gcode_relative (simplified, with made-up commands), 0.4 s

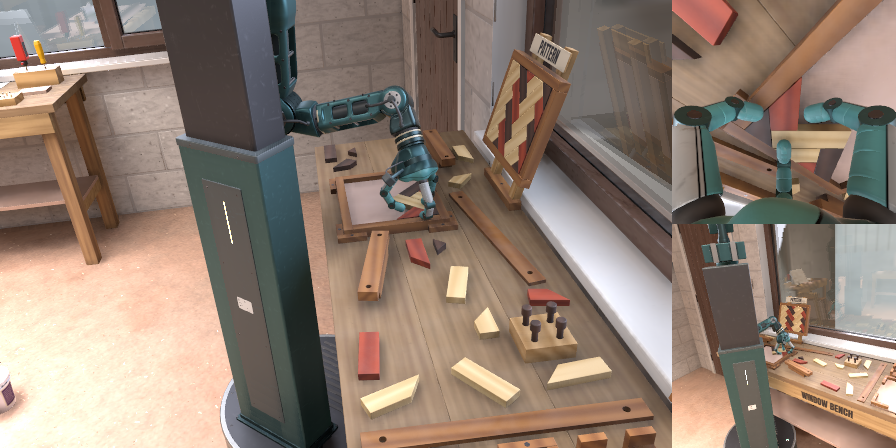R 141 -264 825, 4 0 -100, 55 83 2, 50, tips 0 -34 139, 29 17 137, -28 16 137. Base. Camera -897 -909 1479, 67 57 -48, 61 -79 -10

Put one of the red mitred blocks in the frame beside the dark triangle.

G91 G1 X2.0 Y0.7 Z6.9 A0.0 B0.0 C0.0 S50.0
